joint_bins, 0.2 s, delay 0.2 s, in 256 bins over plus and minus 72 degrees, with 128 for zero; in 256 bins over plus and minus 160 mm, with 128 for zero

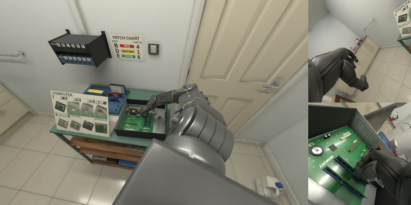R joints 22 65 -60 59 128 -27 -73, 423 -512 49, -5 -7 -100, 90 43 -8, 1, tips 14 32 105, 20 46 105, 5 46 105, -9 36 47, -19 35 43. L joints 13 53 -8 126 29 -64 27, 530 300 378, 41 8 -91, -90 15 -40, 28, tips 13 -11 91, 13 -67 92, 5 -36 62, -8 -34 55, -18 -33 50. Torso joints 922. Base. Head -60 46. Camera 93 -71 773, 35 -61 -72, -87 -50 0

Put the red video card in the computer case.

140 131 117 129 114 128 159 47 128 126 128 128 129 128 128 130 128 128 127 132 128 128 129 128 128 128 128 128 128 128 90 128 128 128 128 128 128 128 128 128 128 128 128 128 128 128 128 128 128 128 128 128
